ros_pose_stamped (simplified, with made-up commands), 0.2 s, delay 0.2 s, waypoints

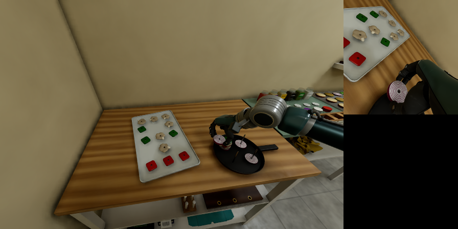R 440 -308 968, -1 -1 -100, 96 29 -1, 43, tips 15 17 124, 24 74 125, 6 76 125, -10 41 58, -21 41 53. Base. Head -14 37. Camera 135 -27 1373, 77 -19 -61, -25 -97 0
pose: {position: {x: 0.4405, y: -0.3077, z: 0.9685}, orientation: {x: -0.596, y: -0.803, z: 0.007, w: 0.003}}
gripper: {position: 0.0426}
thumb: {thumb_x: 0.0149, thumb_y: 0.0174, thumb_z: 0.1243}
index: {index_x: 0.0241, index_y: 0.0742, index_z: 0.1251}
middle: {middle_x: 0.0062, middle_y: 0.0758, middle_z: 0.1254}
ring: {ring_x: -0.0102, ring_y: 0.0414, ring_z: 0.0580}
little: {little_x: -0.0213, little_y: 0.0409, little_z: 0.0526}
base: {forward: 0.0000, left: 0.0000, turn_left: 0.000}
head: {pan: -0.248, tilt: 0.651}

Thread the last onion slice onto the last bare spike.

pose: {position: {x: 0.3855, y: -0.3619, z: 0.9685}, orientation: {x: -0.598, y: -0.801, z: 0.003, w: 0.002}}
gripper: {position: 0.0276}
thumb: {thumb_x: 0.0156, thumb_y: 0.0243, thumb_z: 0.1236}
index: {index_x: 0.0236, index_y: 0.0716, index_z: 0.1254}
middle: {middle_x: 0.0061, middle_y: 0.0724, middle_z: 0.1244}
ring: {ring_x: -0.0105, ring_y: 0.0417, ring_z: 0.0577}
little: {little_x: -0.0208, little_y: 0.0408, little_z: 0.0525}
base: {forward: 0.0006, left: 0.0006, turn_left: 0.000}
